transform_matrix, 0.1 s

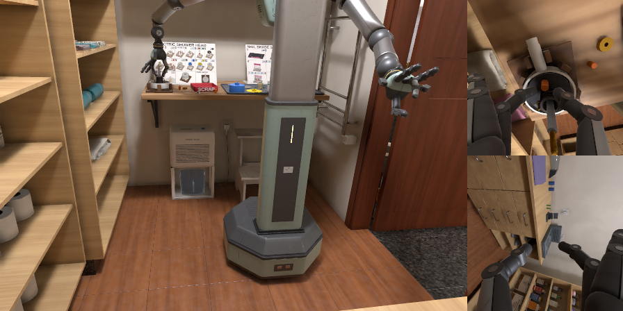R -694 -149 1045, -92 25 -30, -32 -6 95, 44, tips 0 -31 145, 23 102 129, 0 30 147, -23 102 129. L 511 632 955, -1 0 -100, -34 -94 0, 26, tips 0 23 145, 23 -98 133, 0 -21 147, -23 -102 129. Base. Camera -1508 470 1220, 92 -14 -37, -14 -99 4
right matrix: -0.222 -0.321 -0.921 -0.694 -0.965 -0.061 0.254 -0.149 -0.138 0.945 -0.296 1.045; gripper: 0.044; thumb: 0.000 -0.031 0.145; index: 0.023 0.102 0.129; middle: 0.000 0.030 0.147; ring: -0.023 0.102 0.129
left matrix: 0.941 -0.339 -0.005 0.511 -0.339 -0.941 -0.002 0.632 -0.004 0.004 -1.000 0.955; gripper: 0.026; thumb: 0.000 0.023 0.145; index: 0.023 -0.098 0.133; middle: 0.000 -0.021 0.147; ring: -0.023 -0.102 0.129
base: 0.000 0.000 0.000

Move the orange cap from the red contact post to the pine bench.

right matrix: -0.222 -0.322 -0.920 -0.694 -0.965 -0.061 0.254 -0.149 -0.138 0.945 -0.297 1.045; thumb: 0.000 -0.032 0.145; index: 0.023 0.102 0.130; middle: 0.000 0.030 0.146; ring: -0.023 0.102 0.130
left matrix: 0.941 -0.339 -0.005 0.512 -0.339 -0.941 -0.001 0.632 -0.004 0.003 -1.000 0.940; gripper: 0.016; thumb: 0.000 0.017 0.145; index: 0.023 -0.102 0.129; middle: 0.000 -0.016 0.147
